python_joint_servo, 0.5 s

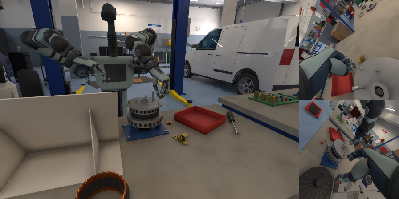R joints 147 48 49 107 25 -35 -72, 483 -125 243, 9 19 -98, 41 89 21, 57, tips 13 5 105, 20 75 106, 5 74 106, -8 34 55. L joints 135 -2 41 70 68 -22 10, 610 131 191, 1 0 -100, -79 -62 0, 0, tips 16 -36 103, 18 -40 104, 3 -48 107, -11 -38 102. Torso joints 620. Base. Camera 1184 -107 384, -90 30 -33, 31 95 1
right.servo_j([2.571, 0.842, 0.849, 1.869, 0.439, -0.603, -1.254])
right.gripper.move(0.057)
right.move_thumb(0.013, 0.005, 0.105)
right.move_index(0.020, 0.075, 0.106)
right.move_middle(0.005, 0.074, 0.106)
right.move_ring(-0.008, 0.034, 0.055)
left.servo_j([2.352, -0.040, 0.708, 1.221, 1.191, -0.384, 0.179])
left.gripper.move(0.000)
left.move_thumb(0.016, -0.036, 0.103)
left.move_index(0.018, -0.040, 0.104)
left.move_middle(0.003, -0.048, 0.107)
left.move_ring(-0.011, -0.038, 0.102)
torso.move(0.620)
base.move(0.000, 0.000, 0.000)

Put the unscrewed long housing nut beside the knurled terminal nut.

right.servo_j([2.570, 0.841, 0.849, 1.867, 0.439, -0.604, -1.254])
left.servo_j([2.420, 0.247, 0.693, 1.526, 0.923, -0.189, -0.069])
left.move_thumb(0.014, -0.043, 0.100)
left.move_index(0.017, -0.036, 0.102)
left.move_middle(0.004, -0.040, 0.103)
